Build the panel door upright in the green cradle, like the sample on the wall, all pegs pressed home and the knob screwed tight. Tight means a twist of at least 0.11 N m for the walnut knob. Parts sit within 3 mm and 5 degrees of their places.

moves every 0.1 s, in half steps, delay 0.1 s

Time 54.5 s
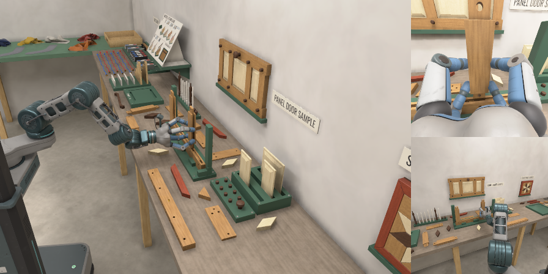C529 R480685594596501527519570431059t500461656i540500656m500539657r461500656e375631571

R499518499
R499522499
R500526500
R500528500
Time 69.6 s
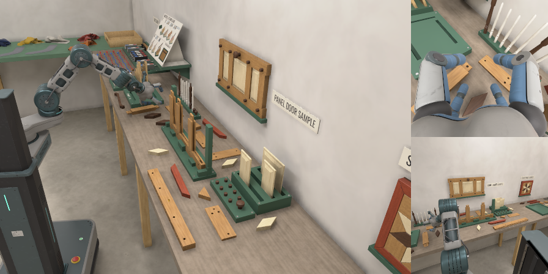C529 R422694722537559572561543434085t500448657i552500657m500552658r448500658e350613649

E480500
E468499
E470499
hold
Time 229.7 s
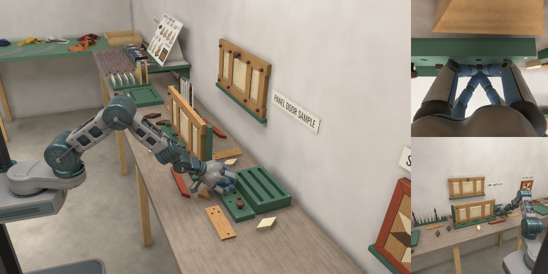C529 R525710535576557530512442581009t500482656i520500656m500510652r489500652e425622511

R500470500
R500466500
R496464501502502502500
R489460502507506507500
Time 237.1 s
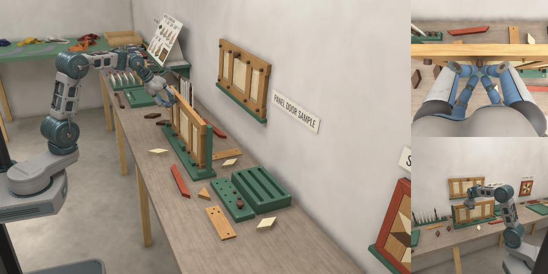C529 R453664633553582521473540413014t500483657i516500657m500516657r484500658e369600569

R519500506t500504500i495500500m500495500r505500500
R523502508t500505500i495500500m500495500r505500500
R529502510t500506500i494500500m500495500r506500500
R533502510t500507499i493500499m500494499
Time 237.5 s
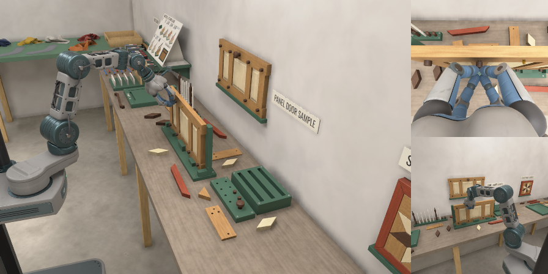C529 R454664633553582520472539412008t500485658i514500658m500512658r489500658e370600571

R533504510t500507499i493500499m500494499
R538504513t500509496i488500494m500488494r513500493
R540504516t500522486i469500479m500468478r532500477
Rt500533476i454500461m500454460r546500459
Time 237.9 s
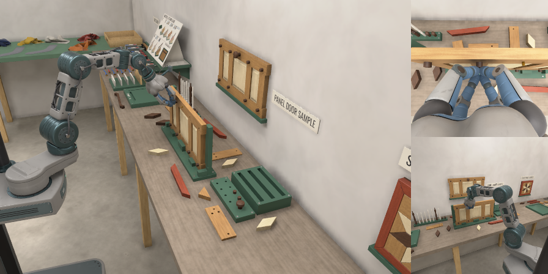C529 R455664633552583520472539412004t500488659i512500659m500511659r490500660e372601572

R540504514t500537471i450500453m500451453r549500452
Rt500537472m500452454r548500454
hold
R531504510t500533475i455500459m500457460r543500460
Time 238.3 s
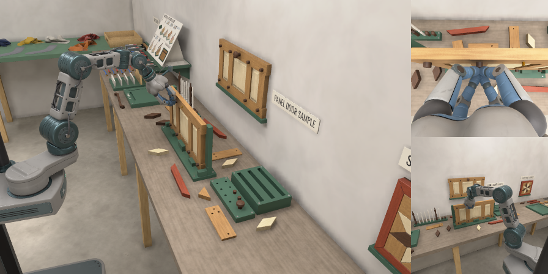C529 R455664633552583520472538412002t500488659i512500659m500509658r493500658e372601572

R514504503t500515488i476500481m500478482r521500482
R493502495t500493497i504500496m500507497r492500497
R467498483t500485499i516500499m500518499r480500499
R452494464492486499500t500483501i518500501m500517501
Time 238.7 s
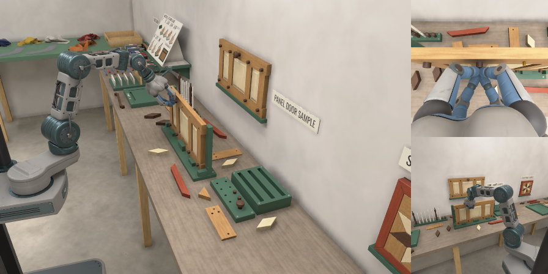C529 R454664632554582521472540413007t500486655i512500655m500512656r489500656e370600570

R464496444479464494500t500489502i514500502r486500502
R494508426463444491500i506500501
R521518410455430490500
R535522401451424491500t500501500
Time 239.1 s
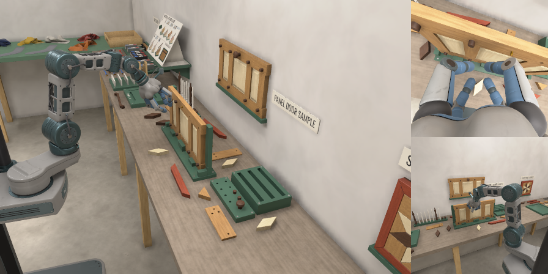C529 R449665619552583521503523403036t500472658i527500657m500527658r473500657e364596559

R547526391451426489500
R552528386455432489500
R550528385461438493500
R550526385463442493500
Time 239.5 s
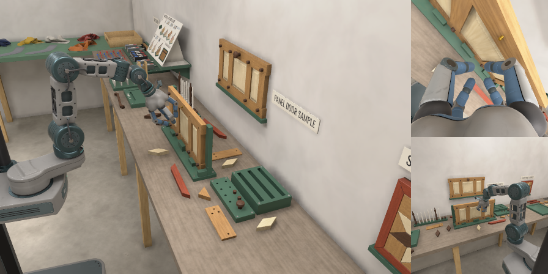C529 R459671596548586518553488416035t500473657i528500657m500527658r473500657e368595548

R552526386465444493500
R554526388467444492500
R558524389467442490500
R565522392466436487500
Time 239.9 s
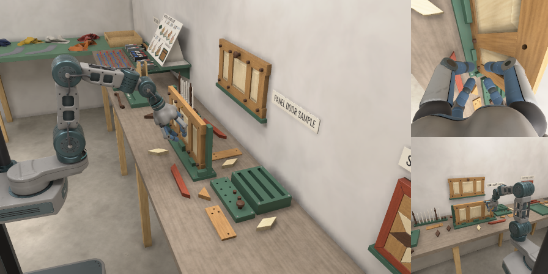C529 R470676571546587516581467451035t500473657i528500657m500527658r473500657e375595538

R572520400465432483500
R581520408466430475500
R588520413467432469500
R595522418466434465500
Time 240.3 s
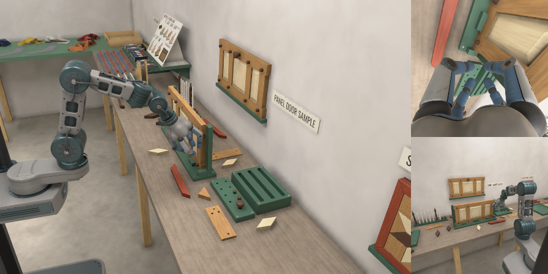C529 R486681550550585518585448506035t500473657i528500657m500527658r473500657e387597528

R600522425465436461500
R601524432464438456500
R601530432463440450500
R597538439465446450500
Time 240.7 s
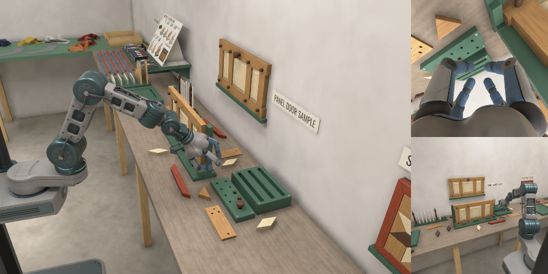C529 R508686534564573524553436556035t500473657i528500657m500527658r473500657e402602517

R587548449466454455500
R568554466474468465500
R545554486486482477500
R528550501494492489500
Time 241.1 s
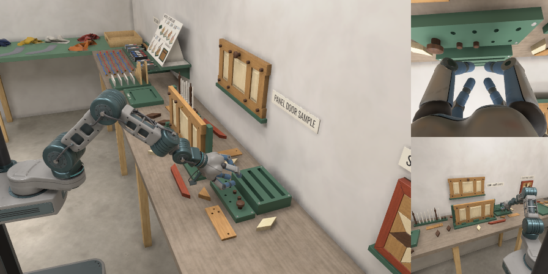C529 R525696524575559530514441580035t500473657i528500657m500527658r473500657e418614505

R517546509
R511534508
R503516505
hold
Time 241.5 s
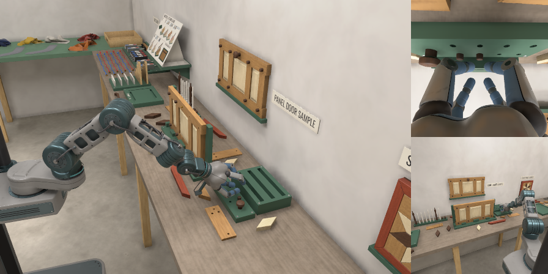C529 R529705525576557531511442581035t500473657i528500657m500527658r473500657e424622504

hold
hold
R500510500500502500500
R498520500
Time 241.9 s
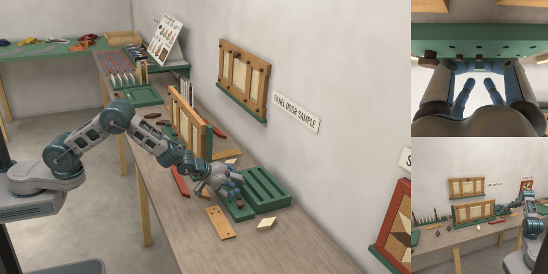C529 R529705525576557531511442581035t500473657i528500657m500527658r473500657e425622504

R498524500500502500500
R498520500
R500512500
hold
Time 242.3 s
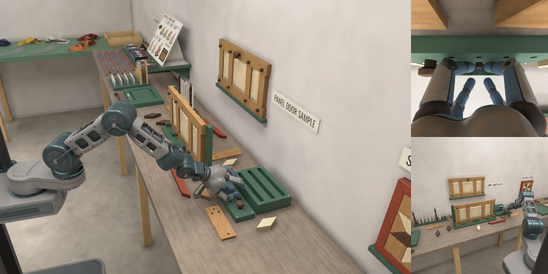C529 R528709525576557530512442581035t500473657i527500657m500527658r473500657e426624504

R500506500t500499500
hold
Rt500504501i497500501m500494500r505500500
Rt500506501
Rt500504501i496500501r505500500
Rt500505500i496500500m500494500r505500500
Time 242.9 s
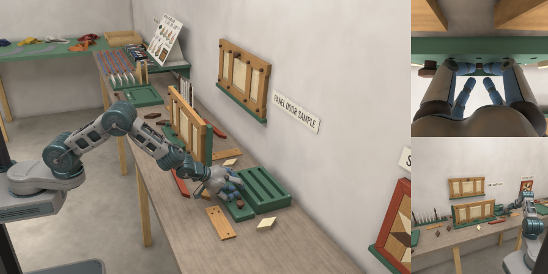C529 R528709525576557530512442581027t500477658i523500657m500524658r476500658e426624504

Rt500500499i501500500r505500500
Rt500504498i495500498m500495498r504500498
Rt500510495i487500494m500488493r511500494
Rt500515493i479500489m500482489r518500489
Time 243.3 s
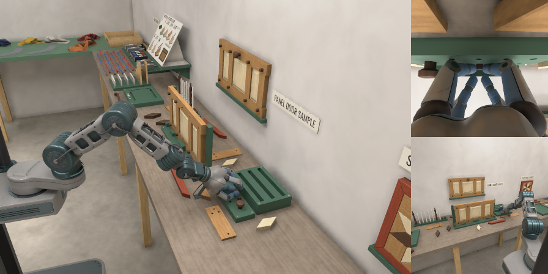C529 R528709525576557530512442581020t500479658i522500657m500518658r481500657e426624504

Rt500513494i482500491m500486492r514500492
Rt500507497i489500495m500498499r502500499
R500496500t500505498i492500496m500502501r499500501
R500486500i491500496
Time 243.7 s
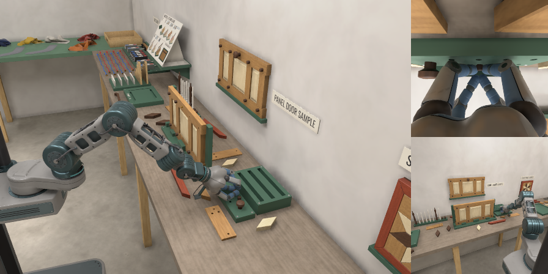C529 R528710525576557530512442581009t500482657i520500657m500509652r489500652e426624504

R500476500
R500468500
R500466502
R495462503504502503500
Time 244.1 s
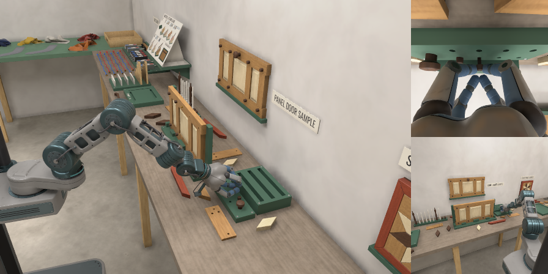C529 R529705525576557530512442581011t500481657i521500657m500511653r487500654e424622505

R489456506509504506500
R473446513522512514500
R457438522534520525500
R436442535548530538500i489501495m500498499r502500499
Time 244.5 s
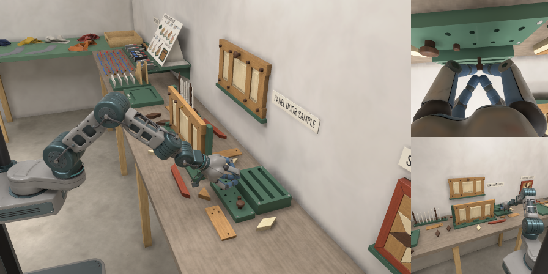C529 R526695527575559531519437575011t500481657i521500657m500511653r487500654e419615506

R423450542556538545500t500507497i487501494m500496498r504500498
R416462547558542550500t500509496i484501493m500494497r506500497
R414470547557544554500t500510495i482501491m500492496r508500496
R413474549555548555500t500512494i481501490m500491495r509500494
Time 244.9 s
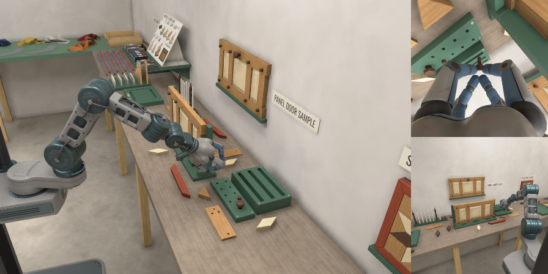C529 R510685535564567537556426538010t500481657i520500657m500510653r488500653e407605509

R415476551551552554500t500513493i479501488m500490493r511500493
R418478554547554554500i479501488
R424480557545558551500i479501489
R430480558543560551500i479501489
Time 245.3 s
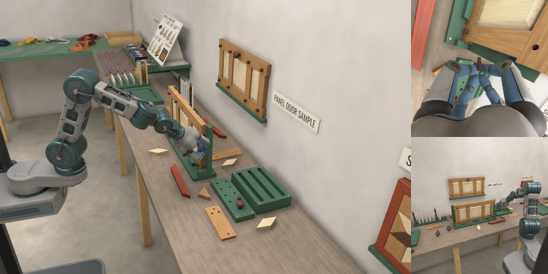C529 R491679546552574542585450485008t500482656i520500656m500509652r490500652e395599514

R435480561542562549500
R442480560540564546500
R446480561538566546500
R450480562538568544500
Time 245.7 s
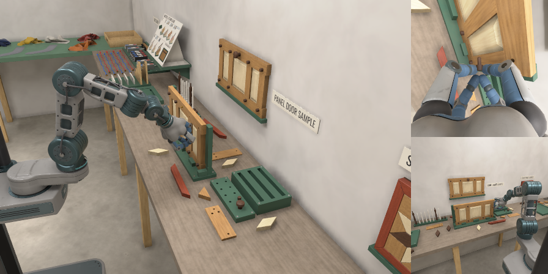C529 R477675559545578544577492436008t500482656i520500657m500509652r490500652e384596522

R453480562539568542500
R458478561537568542500
R460480558537568542500
R467480557538570538500
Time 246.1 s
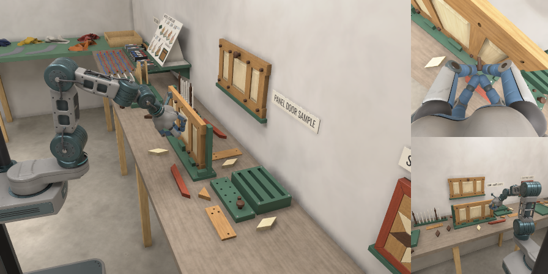C529 R467670572542579545532533411008t500482656i520500657m500509652r490500652e374595529

R477480557536568535500t500512494i479501488m500491495
R496482552531556528500
R514488543524542523500
R529494530514524513500
